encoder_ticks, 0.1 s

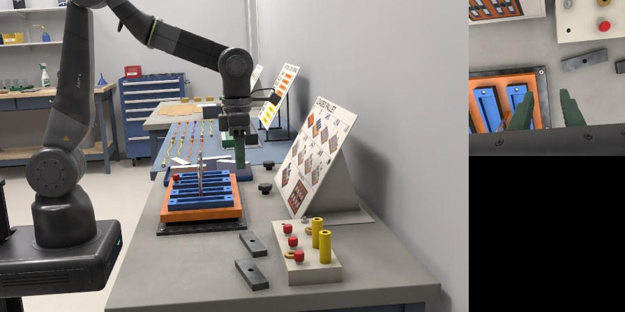R joints -2 24 90 1 66 2, 498 -49 173, 0 1 -100, 0 -100 -1, 36. Torso joints 455. Base. Camera 449 -1183 454, 3 97 -23, 100 -4 -6
2028,2318,3073,2056,2802,2067,36,455,0,0,2048

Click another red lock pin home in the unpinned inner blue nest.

2092,2386,3007,2051,2799,2005,36,455,0,0,2048
